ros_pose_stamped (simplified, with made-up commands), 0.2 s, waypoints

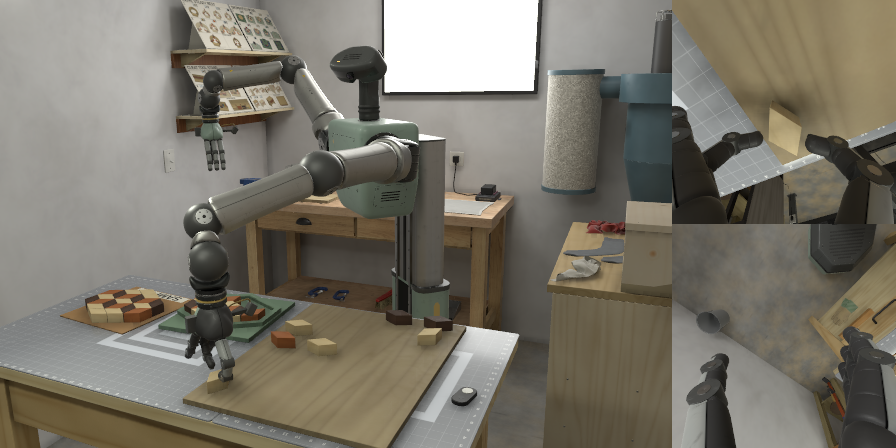R 445 -532 1273, 0 0 -100, 0 100 0, 126, tips 0 -75 145, 23 74 147, 0 74 147, -23 74 147. L 616 560 1001, 0 0 -100, -23 97 0, 43, tips 0 31 129, 23 -102 130, 0 -29 131, -23 -100 131. Base. Camera 749 1695 1570, -32 -92 -23, -94 33 -2
right_pose: {position: {x: 0.4454, y: -0.5324, z: 1.2733}, orientation: {x: 0.000, y: -1.000, z: -0.001, w: 0.001}}
right_gripper: {position: 0.1261}
right_thumb: {thumb_x: 0.0000, thumb_y: -0.0753, thumb_z: 0.1451}
right_index: {index_x: 0.0230, index_y: 0.0736, index_z: 0.1467}
right_middle: {middle_x: 0.0000, middle_y: 0.0736, middle_z: 0.1467}
right_ring: {ring_x: -0.0230, ring_y: 0.0736, ring_z: 0.1467}
left_pose: {position: {x: 0.6164, y: 0.5599, z: 1.0006}, orientation: {x: 0.116, y: -0.993, z: -0.001, w: 0.002}}
left_gripper: {position: 0.0432}
left_thumb: {thumb_x: 0.0000, thumb_y: 0.0315, thumb_z: 0.1290}
left_index: {index_x: 0.0230, index_y: -0.1021, index_z: 0.1296}
left_middle: {middle_x: 0.0000, middle_y: -0.0294, middle_z: 0.1311}
left_ring: {ring_x: -0.0230, ring_y: -0.1003, ring_z: 0.1312}
base: {forward: 0.0000, left: 0.0000, turn_left: 0.000}

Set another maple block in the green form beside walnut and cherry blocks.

right_pose: {position: {x: 0.4456, y: -0.5323, z: 1.2733}, orientation: {x: 0.000, y: -1.000, z: 0.000, w: 0.000}}
left_pose: {position: {x: 0.6164, y: 0.5606, z: 0.9935}, orientation: {x: 0.109, y: -0.994, z: -0.002, w: 0.001}}
left_gripper: {position: 0.0337}
left_thumb: {thumb_x: 0.0000, thumb_y: 0.0255, thumb_z: 0.1290}
left_index: {index_x: 0.0230, index_y: -0.1022, index_z: 0.1294}
left_middle: {middle_x: 0.0000, middle_y: -0.0234, middle_z: 0.1312}
left_ring: {ring_x: -0.0230, ring_y: -0.1020, ring_z: 0.1299}
base: {forward: 0.0005, left: 0.0003, turn_left: -0.001}
